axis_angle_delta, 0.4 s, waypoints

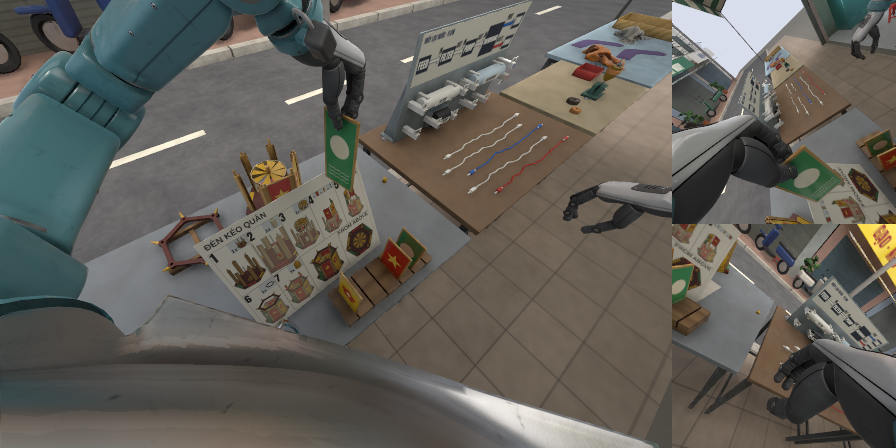R 520 -430 238, 3 -1 -100, 81 59 2, 21, tips 15 29 124, 24 65 125, 6 65 125. L 452 102 432, 1 -2 -100, -89 45 -1, 0, tips 15 -40 125, 24 -56 126, 7 -56 125. Base. Head 15 56. Camera 108 18 646, 54 15 -83, 26 -97 0

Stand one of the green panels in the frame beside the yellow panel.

right position: 0.0 0.0 0.0; gripper: 2.2; thumb: 0.0 0.0 0.0; index: 0.0 0.0 0.0; middle: 0.0 0.0 0.0
left position: 9.1 11.3 0.3; rotation: -0.02 -0.09 1.00 6.7; gripper: 0.0; thumb: 0.1 -0.7 -0.2; index: -0.1 0.3 -0.1; middle: 0.0 0.3 -0.1
base: 0.0 0.0 0.0
head: -0.1 0.0
